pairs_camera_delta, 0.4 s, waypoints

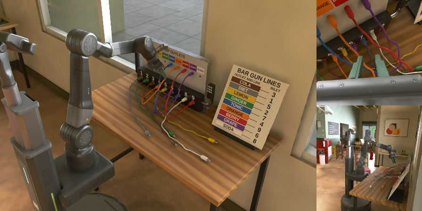R 32 -168 1748, 47 62 63, 36 52 -77, 27. Base. Camera 1061, 0 -83 -56

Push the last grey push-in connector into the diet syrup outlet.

position x=-31 y=+59 z=-58 rotation rx=+0.1 ry=+21.9 rz=+14.6 | base forward=+0 left=+0 turn_left=+0.0
